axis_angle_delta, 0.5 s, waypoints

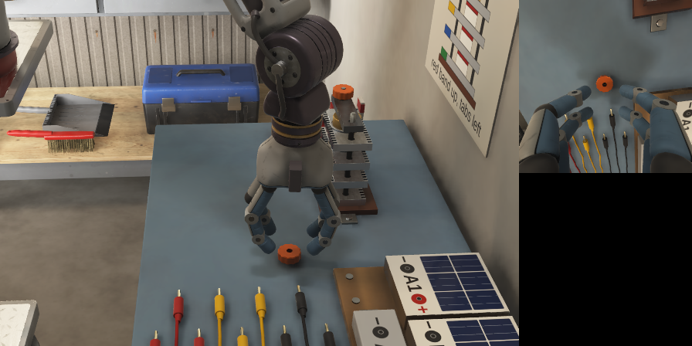R 730 -367 896, 0 0 -100, 99 -11 0, 40, tips 18 -28 146, 18 28 146, -18 28 147, -18 -28 146. Camera 630 -1082 1455, 7 84 -54, 100 -7 1

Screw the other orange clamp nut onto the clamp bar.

position: 0.0 -0.1 -1.1; rotation: -0.02 -0.05 1.00 6.2; gripper: 4.0; index: 0.0 0.0 0.0; middle: 0.0 0.0 0.0; ring: 0.0 0.0 0.0
